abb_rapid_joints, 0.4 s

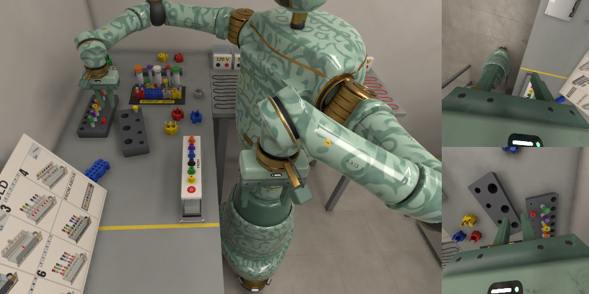R joints 97 50 -96 83 -120 104 -63, 527 -325 163, -1 1 -100, 89 -45 -1, 23. L joints 117 70 -86 117 163 -139 -11, 362 332 328, -1 0 -100, 90 -43 -1, 68. Torso joints 402. Base. Camera 619 559 805, -38 -59 -72, -87 50 5
T_ROB_R: MoveAbsJ [96.8,49.5,-95.9,82.7,-119.7,104.2,-63.2], vmax, fine, tool0;
T_ROB_R: g_MoveTo 23.1;
T_ROB_L: MoveAbsJ [116.9,69.6,-86.1,117.2,163.0,-139.5,-11.1], vmax, fine, tool0;
T_ROB_L: g_MoveTo 68.5;
Set_torso [402.2];
Set_base [0.0,0.0,0.0];

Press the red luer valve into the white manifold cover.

T_ROB_R: MoveAbsJ [92.5,49.9,-96.8,69.2,-117.8,98.6,-74.5], vmax, fine, tool0;
Set_base [0.1,-0.1,0.0];
